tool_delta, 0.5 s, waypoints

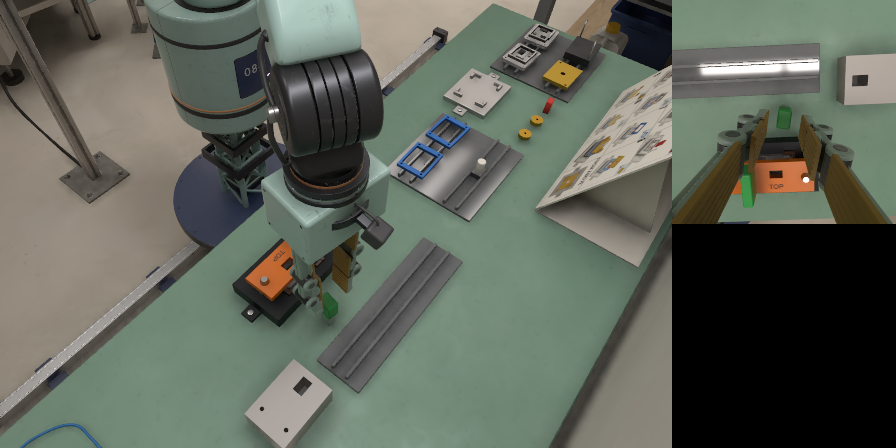R -5 667 376, 0 100 0, -76 0 -65, 42. Camera 1676, 1 81 59, 100 -1 0

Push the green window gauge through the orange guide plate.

R499500541500500499500
